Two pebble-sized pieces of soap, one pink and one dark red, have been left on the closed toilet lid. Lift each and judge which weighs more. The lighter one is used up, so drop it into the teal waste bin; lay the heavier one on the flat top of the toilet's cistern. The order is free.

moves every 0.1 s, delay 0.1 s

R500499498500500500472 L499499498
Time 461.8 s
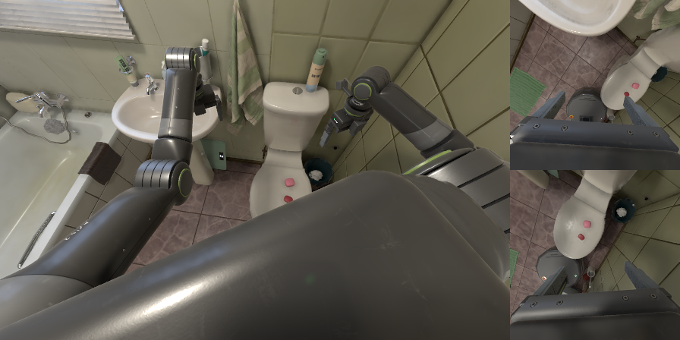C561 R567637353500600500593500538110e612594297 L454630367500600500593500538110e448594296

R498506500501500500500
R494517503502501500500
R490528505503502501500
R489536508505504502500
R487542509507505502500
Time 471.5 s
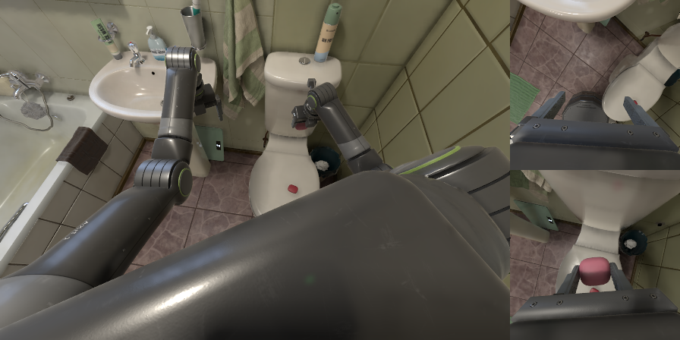C561 R544649387496594534599500513055e578617306 L454630367500600500593500538110e449593296

R493450522
R493452525500501500500
R492454528501502500500
R491459532
R489465537500501500500
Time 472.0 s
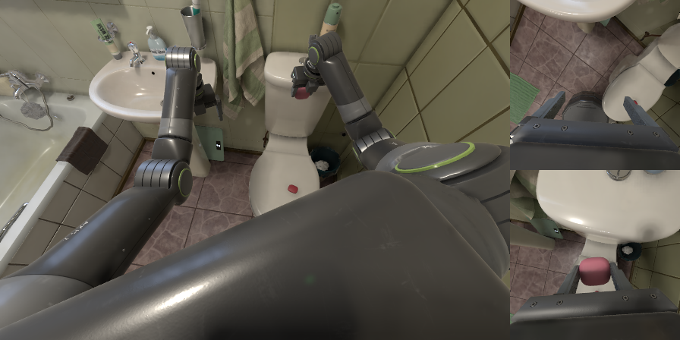C561 R540624403496594534599500510055e573604326 L454630367500600500593500538110e449593296

R488475543500501500500
R486485548
R485492550501501500500
R486496549
R488505542
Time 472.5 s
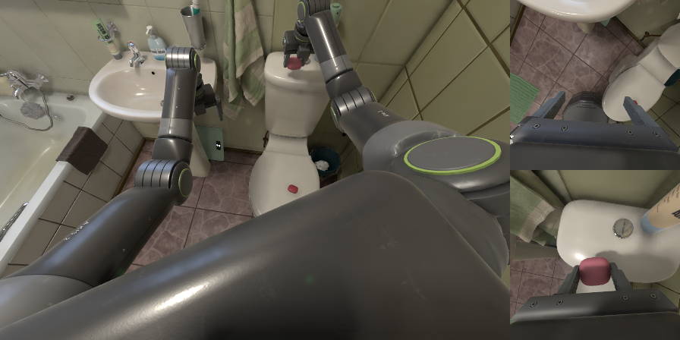C561 R534617427496594533600501509055e559591341 L454630367500600500593500538110e449593295

R491512533
R494517518
R498518505
R500512499
R500503498
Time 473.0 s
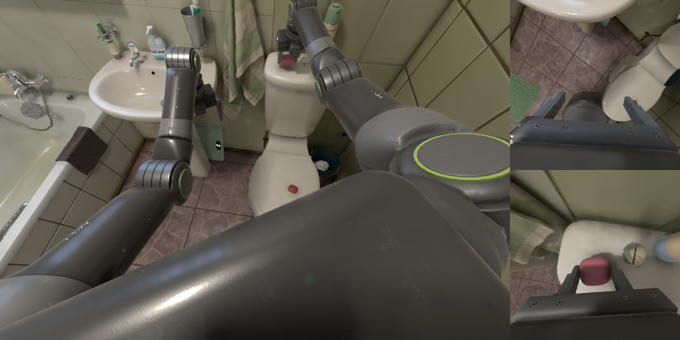C561 R531624440497594534600500509055e546578349 L454630366500600500593500538110e449594295

hold
hold
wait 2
R500498496
hold
hold
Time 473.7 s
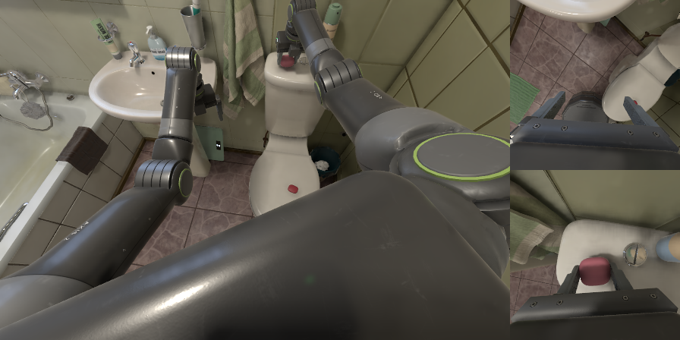C561 R531625440497594534600500509055e546579348 L454630366500600500593500538110e449594295

hold
R500499497
R500502497
R500504497
R499504497
R499504497
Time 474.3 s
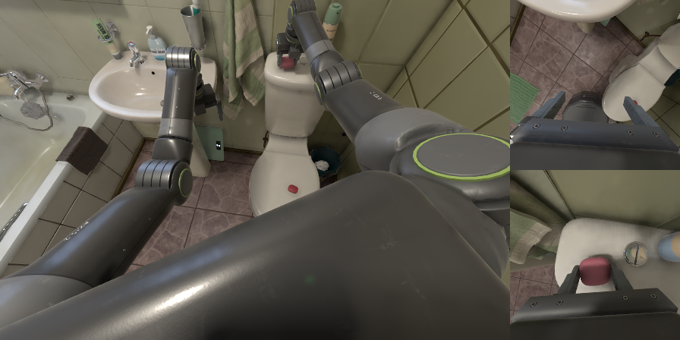C561 R531626440497594534600500509055e546579348 L454630366500600500593500538110e449594295

R500504497
R500498497
hold
hold
hold
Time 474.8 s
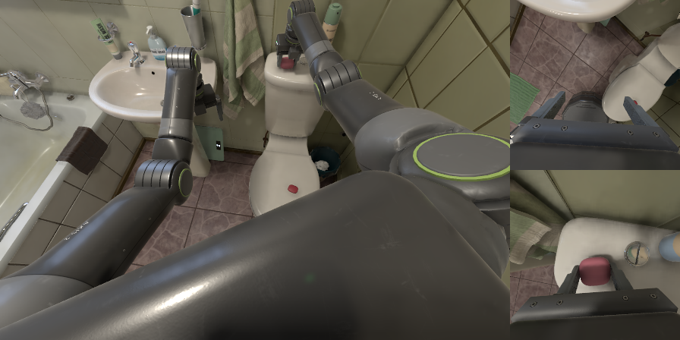C561 R531627440497594534600500509055e546579348 L454630367500600500593500538110e449593295

hold
hold
R500498497500501500516
hold
hold
hold
